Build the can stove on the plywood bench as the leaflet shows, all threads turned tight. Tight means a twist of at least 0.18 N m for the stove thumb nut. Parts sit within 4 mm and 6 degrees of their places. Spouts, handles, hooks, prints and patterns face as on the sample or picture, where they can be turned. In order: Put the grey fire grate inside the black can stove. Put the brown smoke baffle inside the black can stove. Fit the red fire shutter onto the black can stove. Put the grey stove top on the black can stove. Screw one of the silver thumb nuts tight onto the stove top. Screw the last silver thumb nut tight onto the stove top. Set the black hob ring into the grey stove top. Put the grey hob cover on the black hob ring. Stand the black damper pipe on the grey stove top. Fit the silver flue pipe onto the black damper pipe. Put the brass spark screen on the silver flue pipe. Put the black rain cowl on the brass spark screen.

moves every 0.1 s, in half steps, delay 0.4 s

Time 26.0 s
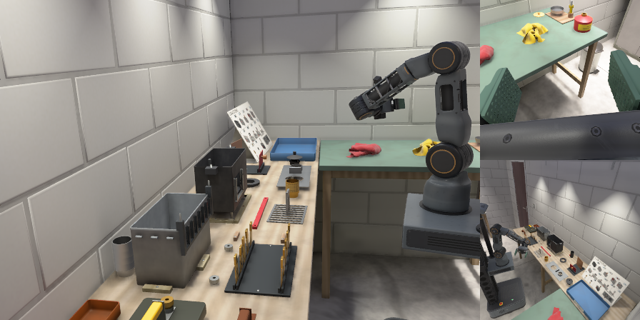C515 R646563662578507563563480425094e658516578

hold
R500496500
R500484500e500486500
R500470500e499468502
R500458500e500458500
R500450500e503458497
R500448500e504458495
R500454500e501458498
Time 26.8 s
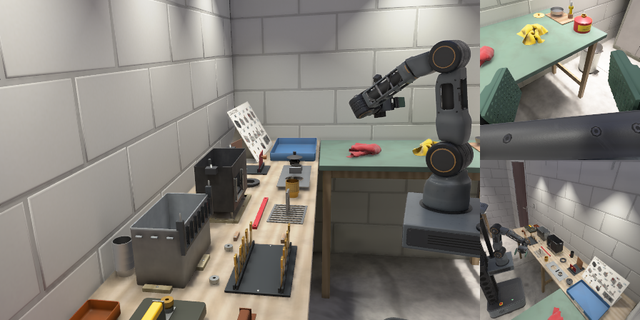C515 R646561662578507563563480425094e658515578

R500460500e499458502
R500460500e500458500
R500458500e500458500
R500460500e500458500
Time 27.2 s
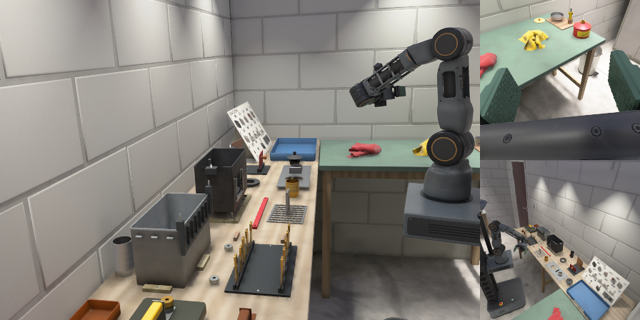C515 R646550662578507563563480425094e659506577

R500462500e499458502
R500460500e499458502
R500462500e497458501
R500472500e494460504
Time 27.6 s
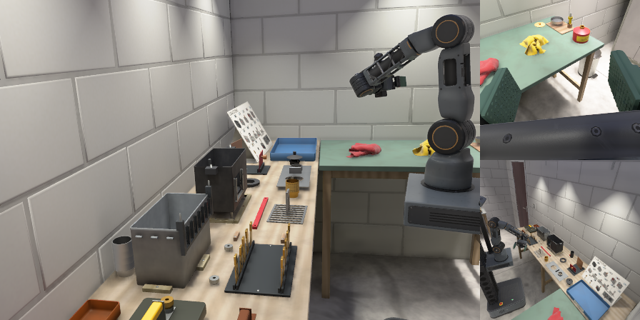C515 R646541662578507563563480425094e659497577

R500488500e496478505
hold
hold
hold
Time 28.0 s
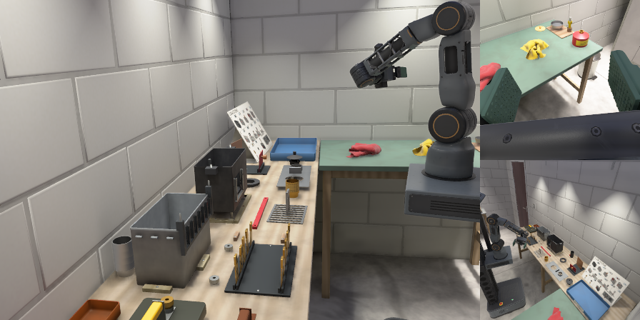C515 R646533662578507563563480425094e658488578

hold
R491506497497500503460
R478516490492498506460
R458532481483498511460
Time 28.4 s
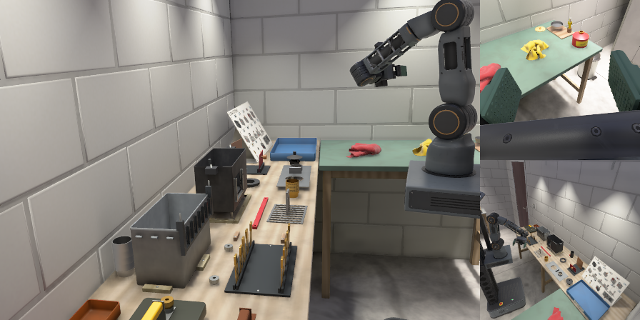C515 R646532662578507563563480425094e658485578

R444546474477496517460
R430556469473496522460
R425560465470496523462
R422564464469494523500
R423564464469494523500
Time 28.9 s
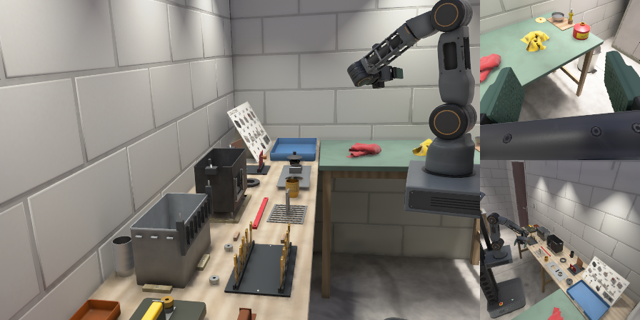C515 R641536660577515563564478427082e656485579

R423562464469496523500
R422562464468496525500
R420564461468494525500
R420562461468494525500
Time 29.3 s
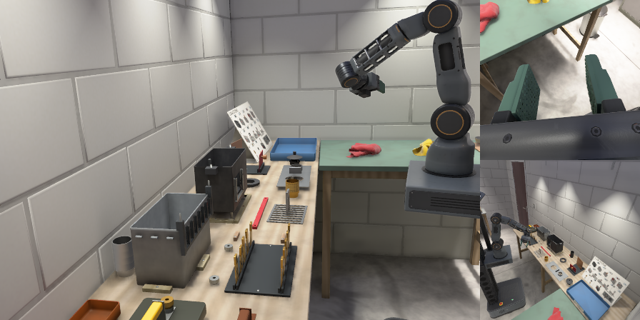C515 R625549652570540560571474434046e651486581

R420562461468496525500
R422562464469496523500
R420562461468494525500
R418562461468494525500
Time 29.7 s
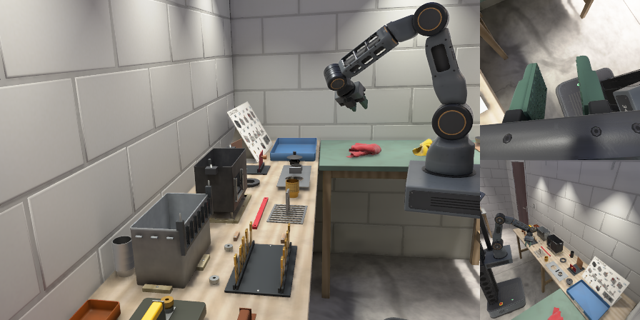C515 R608562644559563550578473443035e643488584

R420562461468496525500
R420562461468496525500
R420560461470494525500
R420560461470494525500
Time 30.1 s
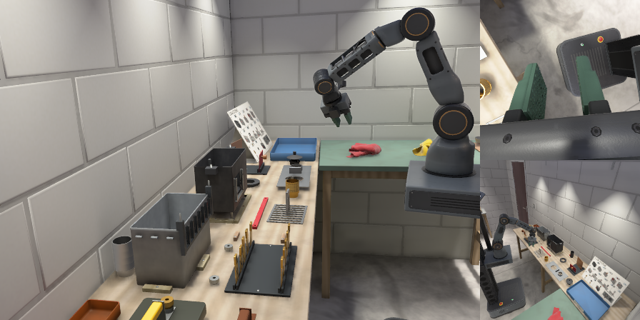C515 R591575636545582535584474452035e635491586

R420562461468496525500
R420562461469496523500
R420562461469494523500
R418562461468494525500
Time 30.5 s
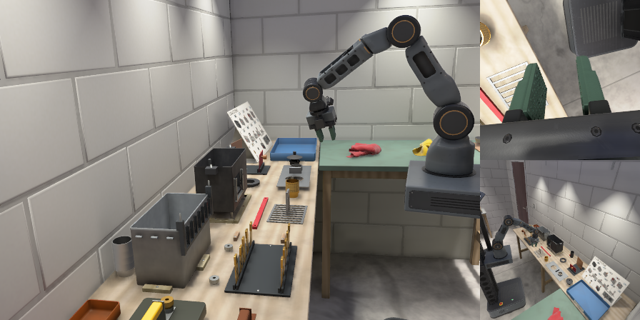C515 R574588627528595516590480461035e625496589

R418564461468496525500
R422564462470496525500
R434560466473496522500
R446552472479498518500
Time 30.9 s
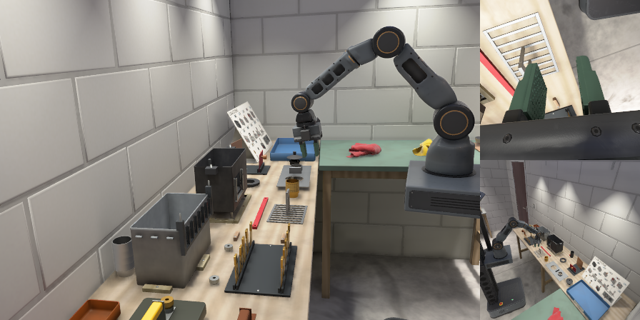C515 R557602619512599495594487468035e615504593

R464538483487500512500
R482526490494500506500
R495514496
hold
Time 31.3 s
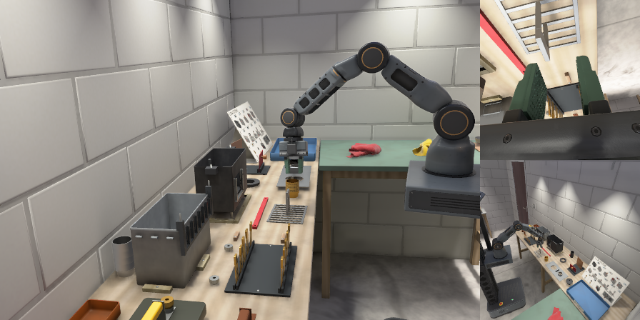C515 R541615610496596473596496473035e605516597

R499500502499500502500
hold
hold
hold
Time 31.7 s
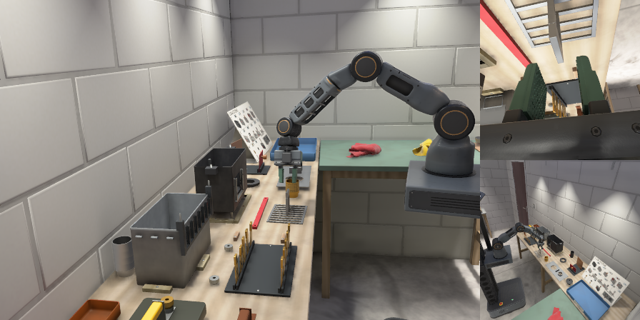C515 R536621607491594467597500474035e601521598

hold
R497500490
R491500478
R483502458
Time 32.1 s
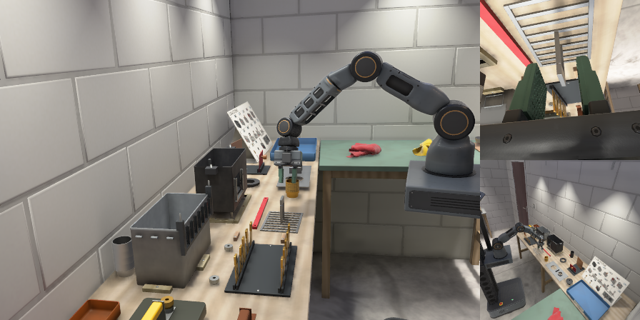C515 R536621608491594467597500474035e601521598

R476504441
R476504436
R478504443502500501500
R484502460
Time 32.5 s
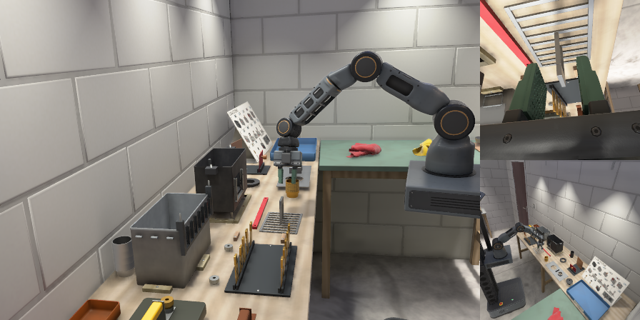C515 R535621605491594467597500474035e601521597

R490502475
hold
R499500497
hold
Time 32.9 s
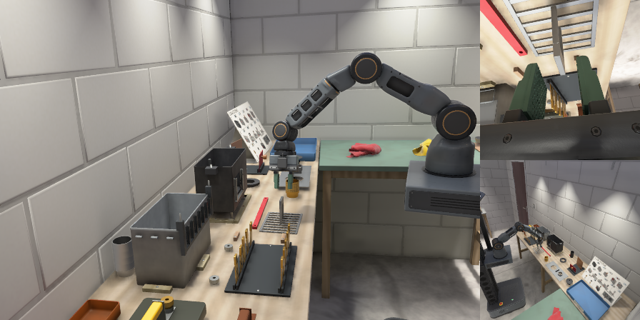C515 R530622593491594468597501474035e598522591

hold
R501512498500498500500
R499528496
R498540493
R498544493
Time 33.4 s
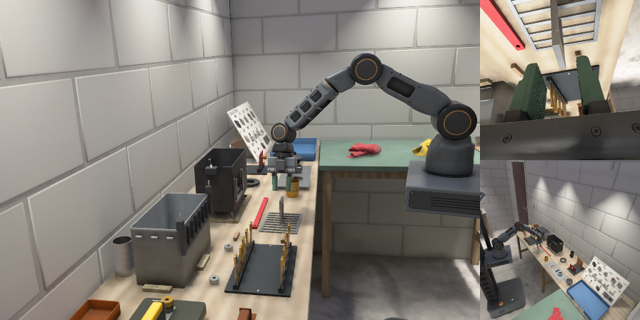C515 R528622590490594468597501474035e597522589

R498538495
R499528497
R499514497
hold
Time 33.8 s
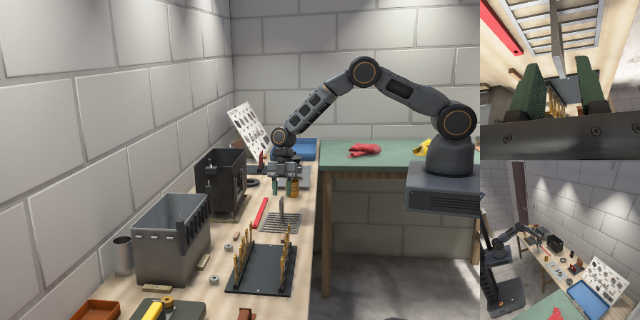C515 R528627589491594468597501475035e596525589

R500500500
R500500500500500500465
hold
hold
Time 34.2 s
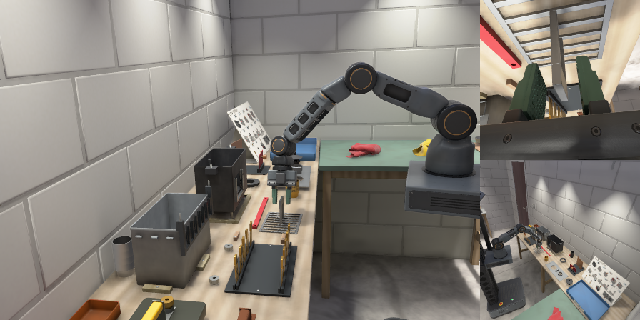C515 R528634588491594468597501475035e593529589

hold
hold
hold
hold
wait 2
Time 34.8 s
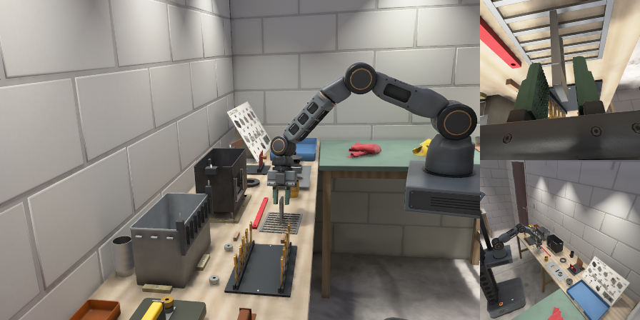C515 R528634588491594468597501475024e593530589

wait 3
R500488500
R502474501
R503448499
R505430493500498500500
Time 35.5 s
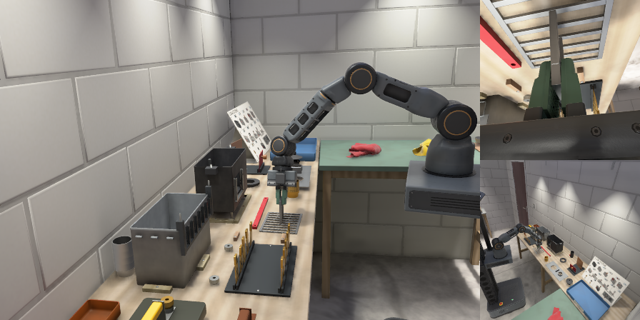C515 R528634588491594468597501475008e593530589

R507416479500496500500
R515416463500494500500
R522426444500492500500
R528440427500490500500
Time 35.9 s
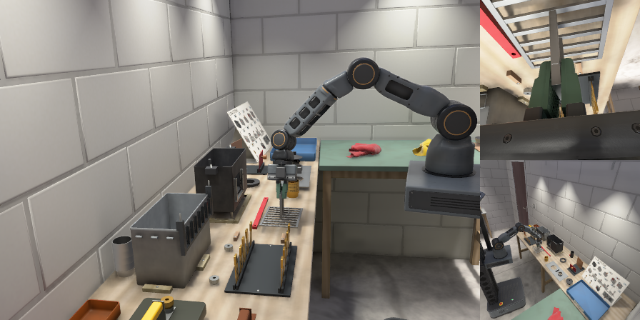C515 R528626588491594468597501475008e595526588

R532454416498488499500
R534466410498488499500
R535478408500486500500
R535486406500486500500
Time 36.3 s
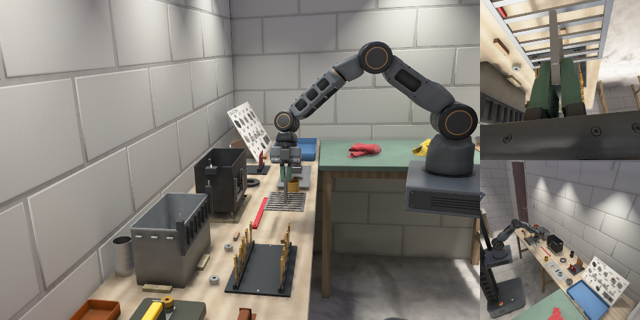C515 R532610578492594468598501480008e602514583

R537490407498486499500
R537490407498486499500
R535490408500488500500
R534492410500488500500
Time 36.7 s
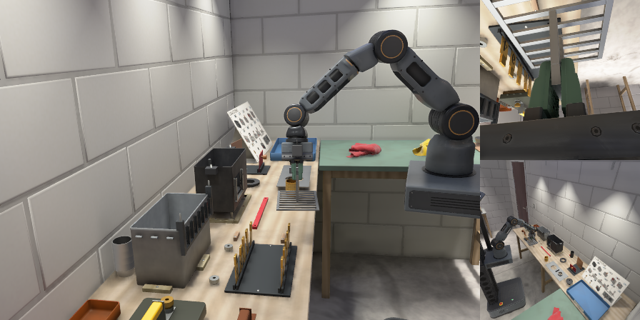C515 R539603559495594467599501489008e609506575

R532494422498488499500
R524494438498490499500
R517494459
R509496474500496500500
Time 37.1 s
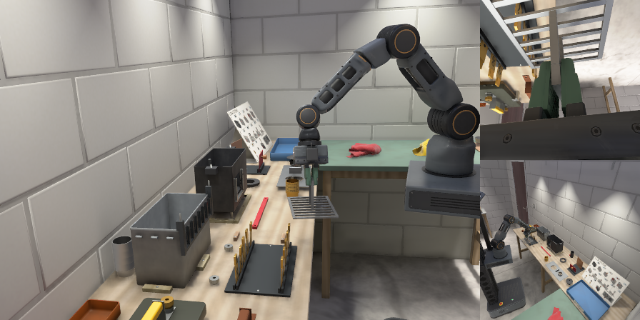C515 R546601538498594467600501499008e613503566

R504498489
hold
hold
hold
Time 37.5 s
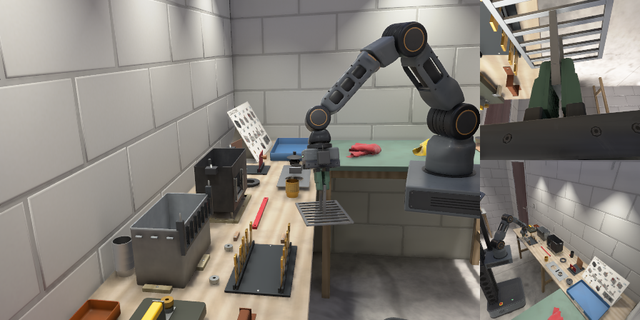C515 R551601526501594466600501505008e616502561

B501500495
B503500487
B506500477
B508500467
R499498502 B510500458
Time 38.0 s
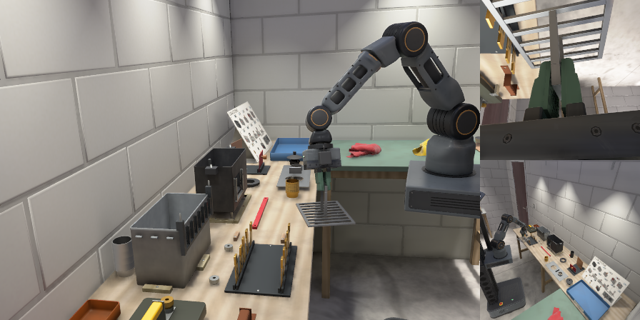C515 R551600525501594466600501506008e616502560

B512499450
B514499444
R499500504 B516499438
B518499432
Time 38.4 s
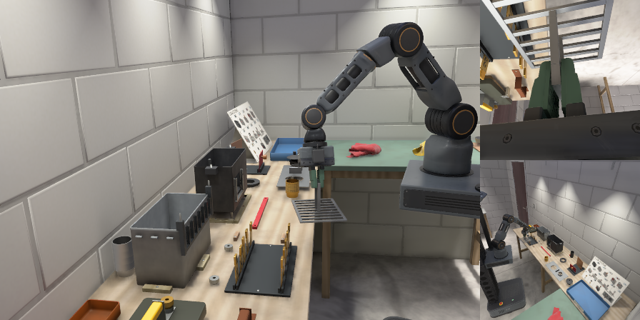C515 R547601534499594466600501500008e614502564

B519499427
B519499423
R502498501 B520498420
B521498416
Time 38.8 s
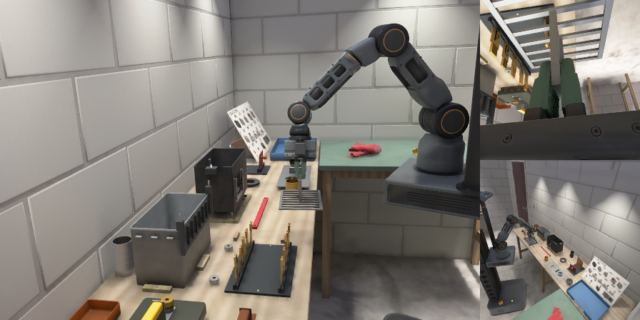C515 R538600558494594467599501483008e609502577

B521498417
B521498418
B521498420
B520498422
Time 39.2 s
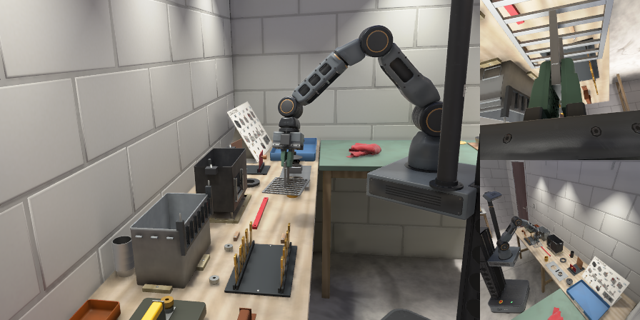C515 R533600594486594469592501462008e605502597

B519498426
B517499431
B516499436
B515499441
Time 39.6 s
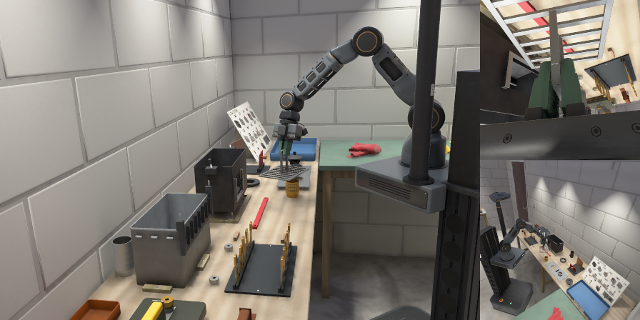C515 R536600633479594473580501440008e607502618

B513499448
B511499456
R499498497 B509499465
B507499474
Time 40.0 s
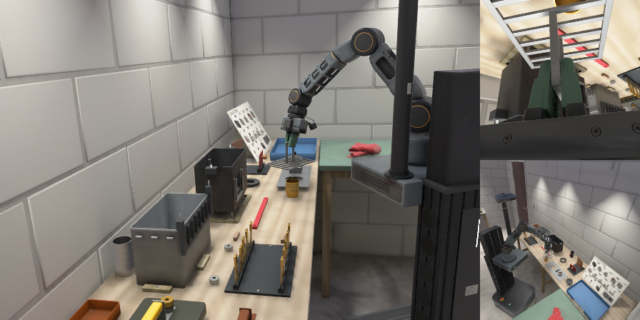C515 R546601665474594478566501424008e612502635

B504499483
R499498497 B502499492
hold
hold
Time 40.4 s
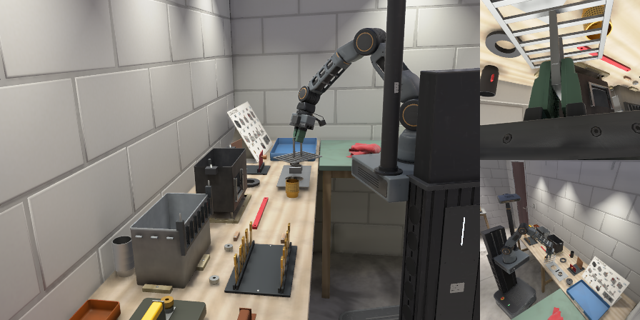C515 R556600684471594482555501416008e618502645

hold
B500500500
B505500505
B515500516
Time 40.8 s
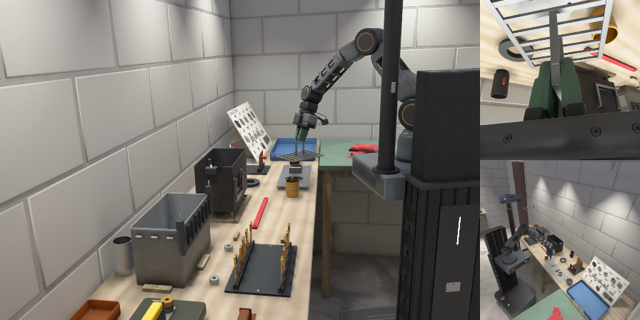C515 R558600688471594483552501415008e619502648

B527501533
R499500502 B539502550
B549503561
R498500499 B557504567
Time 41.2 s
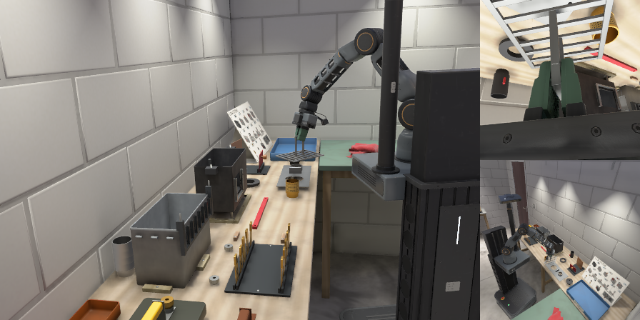C515 R558600689471594483552501415008e619502648

B561505572
B564505575
B565505574
B563505571
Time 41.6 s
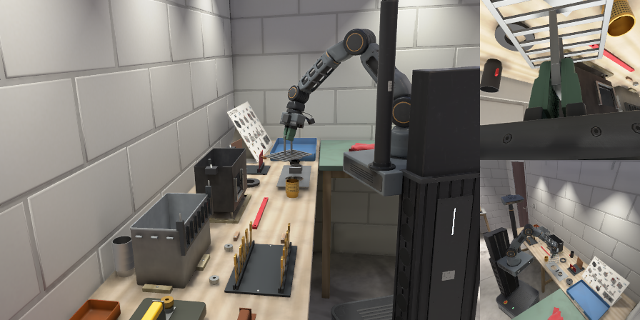C515 R543600692473594479564501423008e611502659

B558505565
B550504555
B540503542
B529502529
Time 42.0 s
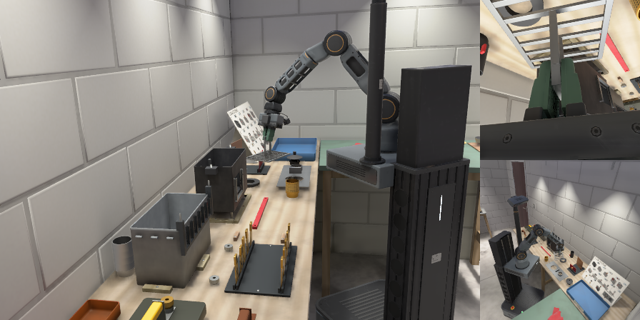C515 R521600693479594474579501439008e594502675

R502498501 B518502516
hold
hold
hold
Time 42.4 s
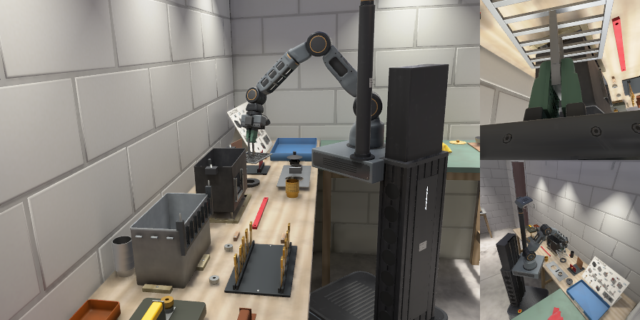C515 R504601690483594470588501452008e578502685

R500498500
hold
hold
R500486500 B500500500
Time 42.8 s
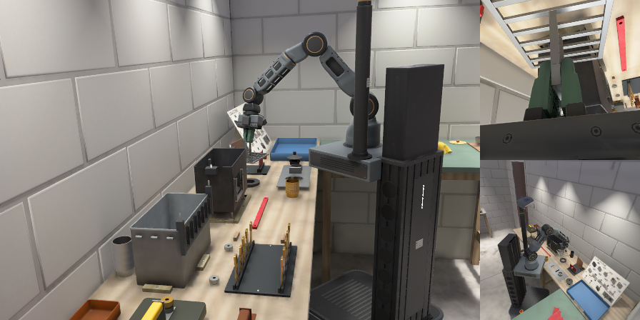C515 R502600691483594470588501453008e575502687

R500472500
R499448496
R499428491
R495418483500498500500
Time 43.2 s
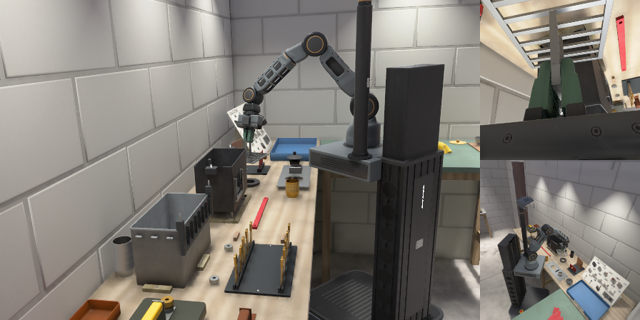C515 R502600690484594470589501453008e575502687

R492416476500496500500
R485420463500496500500
R483426452500494500500
R477440439500492500500
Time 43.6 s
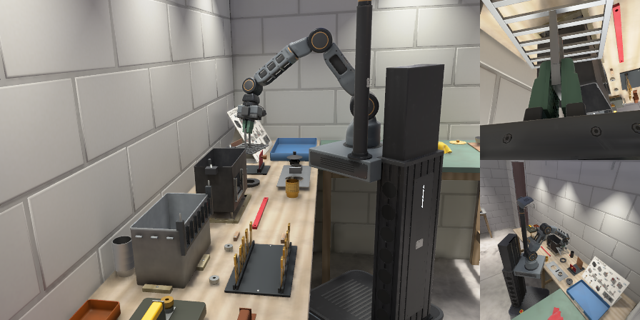C515 R502588689483594470589501454008e579498685

R472452429500492500500
R470468417500492500500
R467478412499490502500
R464492409497490501500
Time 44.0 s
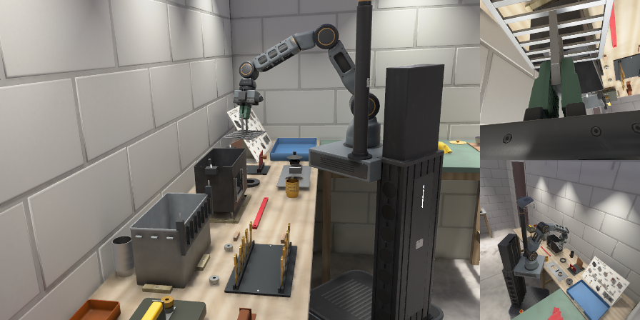C515 R498572680485594470590501457008e584495682

R463502406498490499500
R464510404500490500500
R466512403499488502500
R466514405499488502500
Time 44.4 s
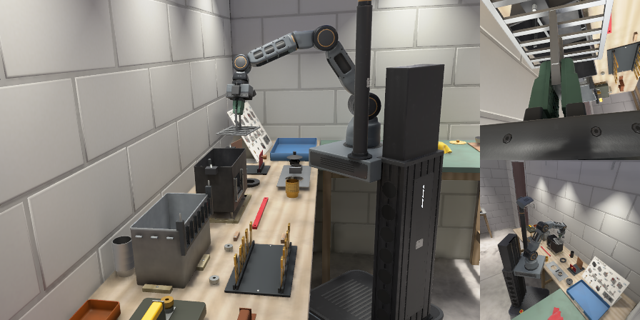C515 R492565662487594469593501463008e581496676

R465516407500490500500
R465520407500490500500
R466522410500490500500
R472524424497492501500
